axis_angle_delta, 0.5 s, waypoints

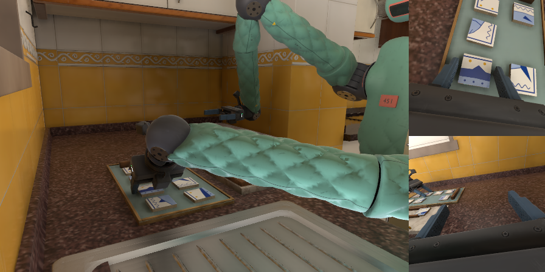R 586 -508 1039, 99 12 -1, 12 -99 7, 110. L 974 -85 934, 3 -71 -70, -100 -5 0, 66. Camera 1122 552 1189, -41 -89 -20, -91 42 0

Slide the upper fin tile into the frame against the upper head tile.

right position: 0.0 0.0 0.0; rotation: -0.92 -0.35 0.18 0.1
left position: -0.1 0.0 0.0; gripper: 4.4
